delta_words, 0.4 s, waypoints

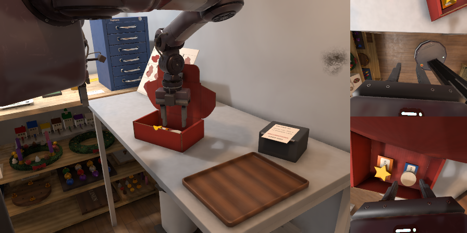R -21 364 876, 0 100 0, 96 1 -27, 58. L -342 289 933, 1 100 0, 45 0 -89, 40. Base. Camera 441, -2 36 93, 100 5 0

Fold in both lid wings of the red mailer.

R right 5 up 45 near 35 ccw 28 close 18 L right 40 up 24 away 22 cw 47 tipright 1 B500500500
